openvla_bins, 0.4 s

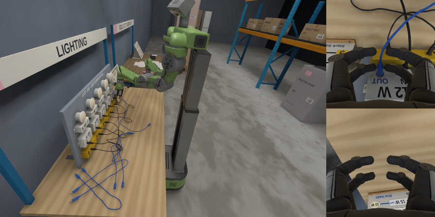R -176 -269 1727, -10 84 53, -17 51 -84, 22, tips 18 -19 131, 18 19 131, -18 19 131, -18 -20 131. L -416 -113 1433, -23 82 52, 0 54 -84, 16, tips 19 16 130, 18 -15 130, -18 -16 130, -18 16 130. Base. Camera 1636, 10 -84 -54

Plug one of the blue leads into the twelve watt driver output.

128 128 128 128 128 128 45 128 128 128 128 128 128 128 128 128 128 128 128 128 127 127 128 128 128 39 128 127 128 128 129 128 128 129 128 128 127 128 128 128 128
